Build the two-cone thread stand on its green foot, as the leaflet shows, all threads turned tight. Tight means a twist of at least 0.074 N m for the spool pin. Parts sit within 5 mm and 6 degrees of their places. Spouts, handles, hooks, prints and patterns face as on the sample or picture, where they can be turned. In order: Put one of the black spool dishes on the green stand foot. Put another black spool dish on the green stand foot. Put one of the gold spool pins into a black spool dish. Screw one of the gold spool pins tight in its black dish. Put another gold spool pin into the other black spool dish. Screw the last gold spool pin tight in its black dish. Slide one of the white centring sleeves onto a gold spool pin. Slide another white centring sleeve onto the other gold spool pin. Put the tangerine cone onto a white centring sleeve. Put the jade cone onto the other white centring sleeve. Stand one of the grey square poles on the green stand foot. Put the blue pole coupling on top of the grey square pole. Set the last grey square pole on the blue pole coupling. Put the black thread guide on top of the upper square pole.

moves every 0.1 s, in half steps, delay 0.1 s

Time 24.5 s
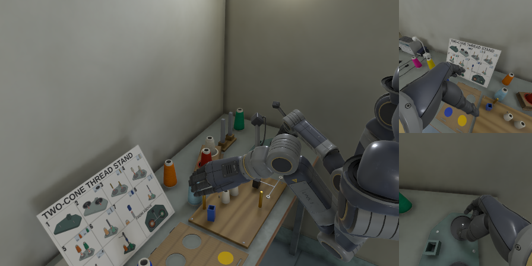C532 R584705572464585538573500568026t515519625i515575626m506544574r490540566l478538559e615680464 L505647430485580558598504519096t515512623i521394624m504394625r487393622l472396602e583671399

Rt500477500i503522500m499525542
Rt500474498i506524498m499548543
Rt500481497i505516498m501556526
Rt500491498i505508498m501535507
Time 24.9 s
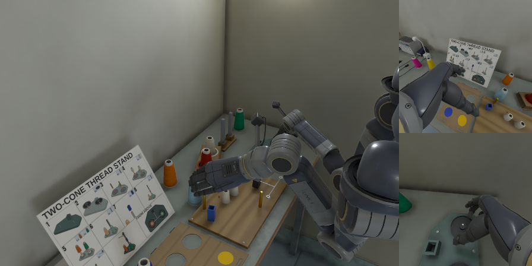C532 R584705572464585538573500568090t515490624i521603625m505589625r490540566l478538559e615680464 L505647430485580558598504519096t515512623i521394624m504394625r487393622l472396602e583671399

Rm501518500
hold
R498494497500498500500t500504501i500497500m501494500
R489480485499486498500t500512501i500490500m500488500
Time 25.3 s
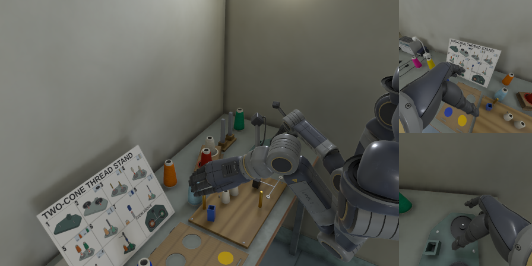C532 R583705572464586537573500569096t515489623i523600626m506604625r490540566l478538559e615680464 L505647430485580558598504519096t515512623i521394624m504394625r487393622l472396602e583671399

R477466472498470497500t500515501m500488500
R463466456496452493500t500513500i500494498m500488500
R455470445495440491500t500512500i500492499m500488500
R450474441495436491500t500513500i500489500m500488500
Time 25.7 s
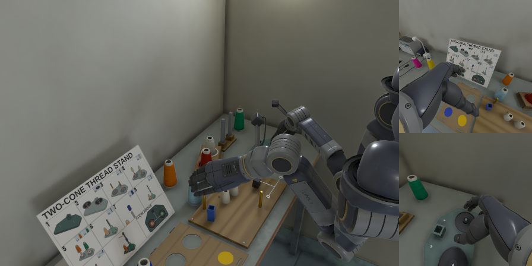C532 R577699565459588525552500586070t515505624i523591625m506589625r490540566l478538559e617681462 L505647430485580558598504519096t515512623i521394624m504394625r487393622l472396602e583671399

R448478442495434491500t500513500i500487500m500488500
R446482443498432492500t500509500i500489500m500495500
R446484443499434491500t500502500i500495500m500495500
R445484441501434490500t500502500i500497500
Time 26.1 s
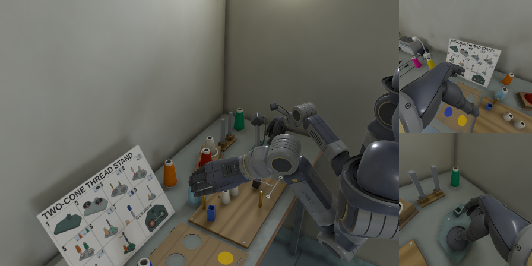C532 R565695552458591502505500600043t515518624i523576625m506577625r490540566l478538559e619681461 L505647430485580558598504519096t515512623i521394624m504394625r487393622l472396602e583671399

R444486440501434490500t500503500m500497500r500500499l501501500
R445486441504434491500t500502500m500499500r500500499
R444488440504432491500t500505499i500497499m500497499
R444490440505434493500t500499500i501500500m500501500r500500501l500500501
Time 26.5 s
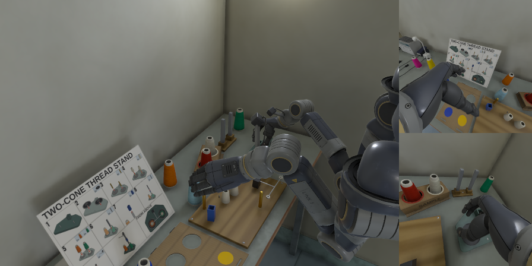C532 R553692539469594485456500590039t515520624i523574625m506574625r490540566l479539559e618681463 L505647430485580558598504519096t515512623i521394624m504394625r487393622l472396602e583671399

R444490440505434493500t500499500m500501500
R446490439506434494500
R445492437509434495500
R444492435509434495500
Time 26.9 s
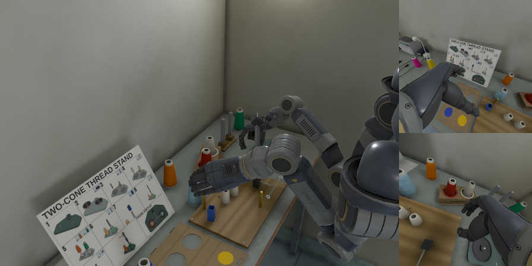C532 R542691525484596477418500558039t515520624i524574625m506574625r490540567l479539560e614679469 L505647430485580558598504519096t515512623i521394624m504394625r487393622l472396602e583671399

R444492435510434497500
R445494437509434499500
R445494437509434499500
R445494437509436499500
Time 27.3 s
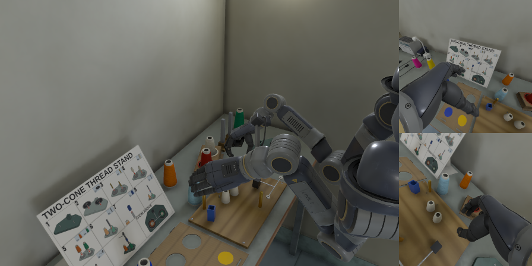C532 R530690512498598480401500511039t515520624i524574625m506574625r490540567l479539560e608676475 L505647430485580558598504519096t515512623i521394624m504394625r487393622l472396602e583671399

R447496436510436501500
R447498436509434504500
R449498435509434504500
R449500435507436505500
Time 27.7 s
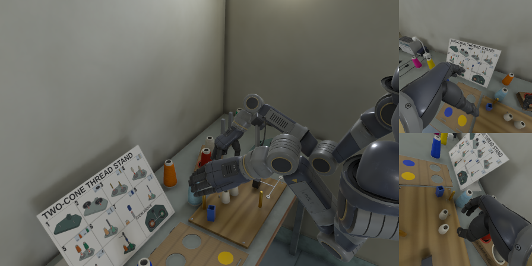C532 R518689499505599488408500462039t515520624i524574625m506574625r490540567l479539560e599670481 L505647430485580558598504519096t515512623i521394624m504394625r487393622l472396602e583671399

R449502435508436507500
R447504436507434508500
R450506437505436509500
R454508441505440509500
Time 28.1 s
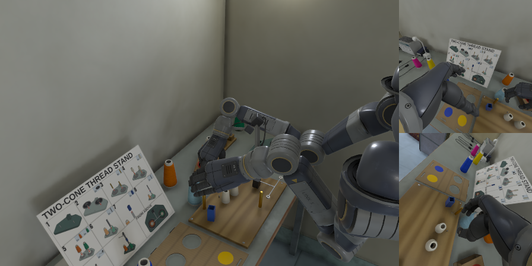C532 R506690485505600496437500422039t515520624i524574625m506574625r490540567l479539560e587661483 L505647429485580558598504519096t515512623i521394624m504394625r487393622l472396602e583671399

R461512449505448509500
R472518463502462508500
R483520478500476504500
R493512488501488502500
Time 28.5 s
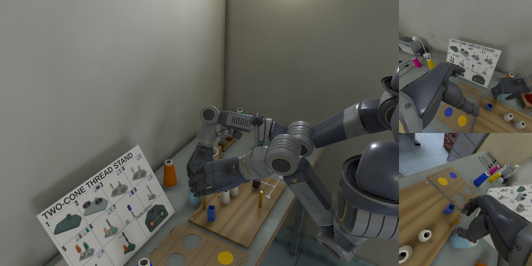C532 R498694476501600500467500405039t515520624i524574625m506574625r490540567l479539560e576652482 L505647429485580558598504519096t515512623i521394624m504394625r487393622l472396602e584671399

hold
hold
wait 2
R502500499
R503500501
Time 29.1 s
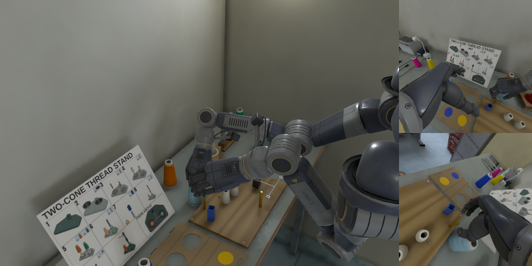C532 R497695475500600500471500404039t515520624i524574625m506574625r490540567l479539560e574650481 L505647429485580558598504519096t515512623i521394624m504394625r487393622l472396602e584671399

hold
hold
hold
R503508498t500505500i500495500m500496500
R503518498
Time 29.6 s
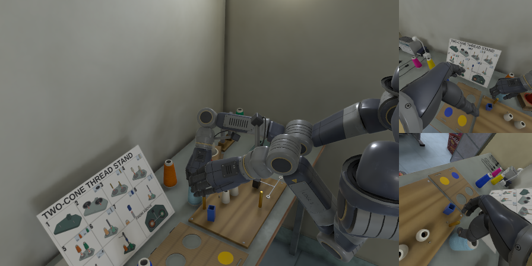C532 R497695475500600500470500404039t515520624i524574625m506574625r490540567l479539560e574650481 L505647429485580558598504519096t515512623i521394624m504394625r487393622l472396602e583671399

R502526499i499495500m500496500
R501530497t500504500i499495500m500496500
R501528497i500495500m500496500
R503526498t500504500i500495500m500496500
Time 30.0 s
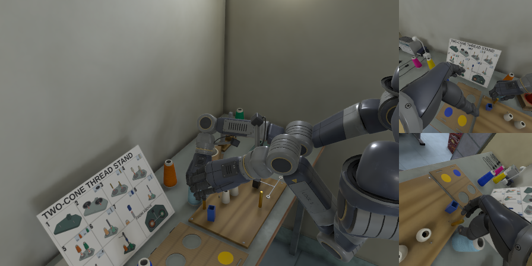C532 R497702475500600500471500404026t515526624i523567625m506568625r490540567l479539560e574651480 L505647429485580558598504519096t515512623i521394624m504394625r487393622l472396602e583671399

R502520499t500504500i500495500m500496500
R502514499t500504500i500495500m500496500
Rt500504500i500495500m500496500
Rt500504500i500495500m500496500
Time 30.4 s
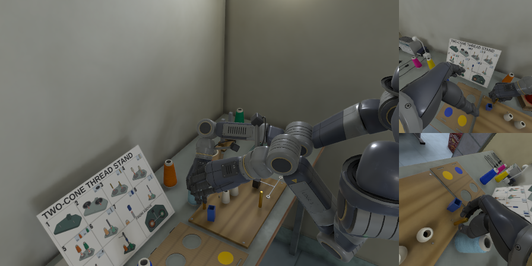C532 R497706475500600500470500404016t515531624i524560626m506563625r490540567l479539560e574651479 L505647429485580558598504519096t515512623i521394624m504394625r487393622l472396602e583671399

Rt500504500i500495500m500496500
Rt500504500i500494500m500495500
Rt500504500i500494500m500495500
Rt500499500i500499499m500495500
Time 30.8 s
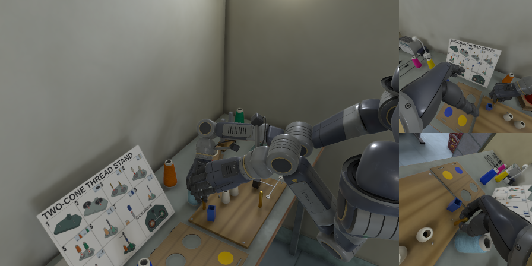C532 R497706475500600500470500404006t515534625i524554626m506557625r490540567l479539560e574651480 L505647429485580558598504519096t515512623i521394624m504394625r487393622l472396602e583671399

Rm500495500
R502496499m500497500
R502482499t500508498i499495499m500500499r500500499l500500499
R502464499t500511497i499494499m500500498r500500497l500500497
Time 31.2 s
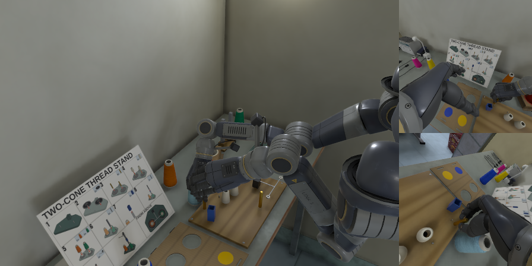C532 R497705475500600500470500404007t515532625i524554625m506554626r490540567l479539560e574651480 L505647429485580558598504519096t515512623i521394624m504394625r487393622l472396602e583671399

R503456498t500509498m500499499
R503456498t501508498m500497498r500500497l501500497
R503472498t502509498i498494498m500495498r500500497
Rt502510497r500500497l501501498
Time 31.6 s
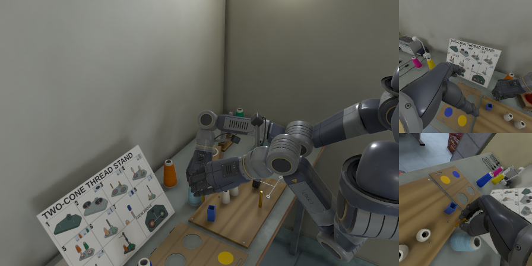C532 R498697475500600500470500404004t514535624i524553626m506555625r490540563l479539556e575651480 L505647429485580558598504519096t515512623i521394624m504394625r487393622l472396602e583671399

Rt502511497i498493498r500500497l501501498
Rt502512496m499495497r500500497l500501498
R502494496500502500500l500500498
R509478492500510500500t503512496i498493497r500501497l500500498
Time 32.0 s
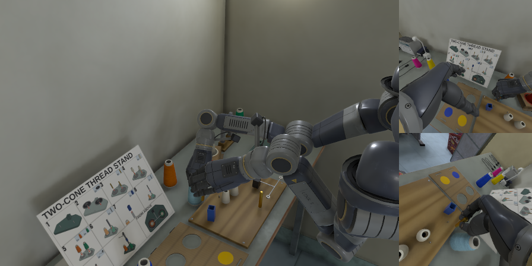C532 R498696475500600500470500405003t514536624i524553626m506555625r490540559l479540554e574651481 L505647429485580558598504519096t515512623i521394624m504394625r487393622l472396602e583671399

R520460486500518500500m500495498l500501498e529528506
R531450482500528500500
R540446477500534500500
R541446474500536500500i498492497r500501499l500501499
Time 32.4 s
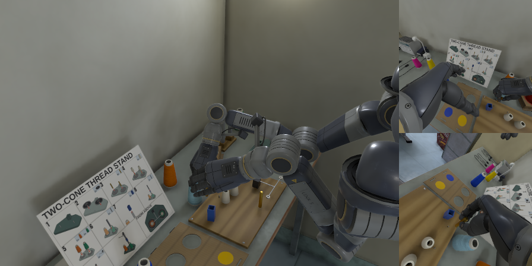C532 R502688472500600500455500411003t515536624i524553626m506555625r490541557l478541551e580657481 L505647429485580558598504519096t515512623i521394624m504394625r487393622l472396602e583671399

R539450475500536500500
R530466480500530500500
R522482485498522501500r499502499
R511492491
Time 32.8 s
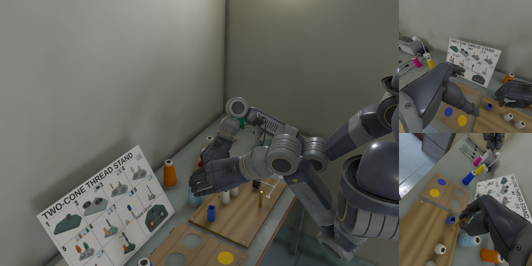C532 R510679468500600500435500424003t515536624i524553626m506555625r490542556l478542551e589665478 L505647429485580558598504519096t515512623i521394624m504394625r487393622l472396602e583671399

hold
hold
hold
hold
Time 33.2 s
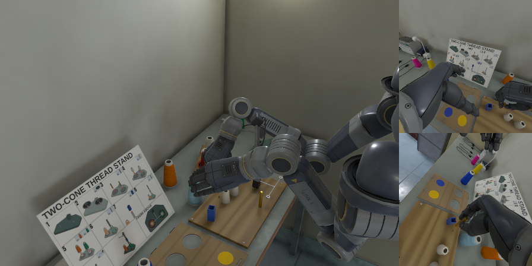C532 R510679467499600500433499426003t515536624i524553626m506555625r490543556l478542551e590666477 L505647429485580558598504519096t515512623i521394624m504394625r487393622l472396602e583671399

R502490499e498490501 L502492499e500492500
R502480499e498480501 L502480499e500482500
R502468499e498468501 L502468499e500470500
R502458496e497460502 L502458496e498460504
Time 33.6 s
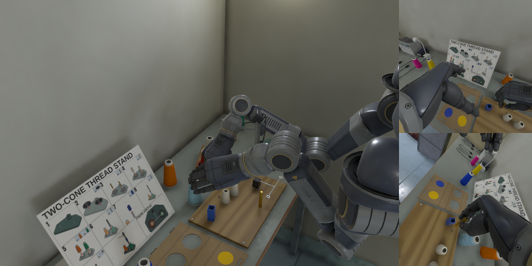C532 R510676467500600499433499426003t515536624i524553626m506555625r490543556l478542551e590664477 L505644430485580558598504519096t515512623i521394624m504394625r487393622l472396602e583669399

R501448497e495454503 L502448496e496452514
R502448499e495454503 L501450497e498452513
R502452499e497456502 L502454499e498454508
R502460499e498458501 L502460499e500460500
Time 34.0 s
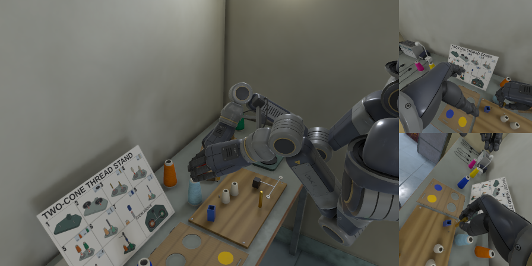C532 R510665467499600500433499426003t515536624i524553626m506555625r490543556l478542551e589655478 L505634429485580558598504519096t515512623i521394624m504394625r487393622l472396602e583659401

R502460499e500458500 L502460499e499460498
R503458498e500458500 L502458499e499460498
R502458496e498458501 L501458497e500458500
R501458497e498458501 L501460497e500460500
